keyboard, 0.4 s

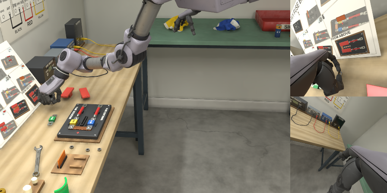R 202 538 1821, 0 100 0, -78 0 62, 96, tips 15 -12 123, 26 105 124, 5 106 125, -16 106 122, -40 102 103. L -423 687 1278, 0 100 0, 88 0 48, 1, tips 16 -34 109, 22 -56 110, 5 -44 63, -12 -42 56, -27 -39 52. Base. Camera 704, -1 46 89, 100 3 0

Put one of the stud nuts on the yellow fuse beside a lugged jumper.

L> r28 x1 little 0 -1 -1
